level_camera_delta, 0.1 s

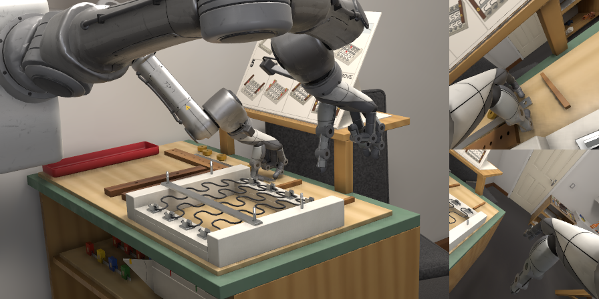R 186 357 1216, 0 100 0, 82 0 57, 104, tips 9 -10 133, 26 112 135, 7 113 135, -11 43 72. L 81 576 1793, 2 100 1, -81 2 -59, 17, tips 16 -28 122, 18 -74 124, 7 -47 80, -11 -43 71. Base. Camera 592, -1 26 96, 100 5 0

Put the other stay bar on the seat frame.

R500500500t500500500r500500501 L500501500500500500493t501495500i500505500m500500500r500500500 B500500500
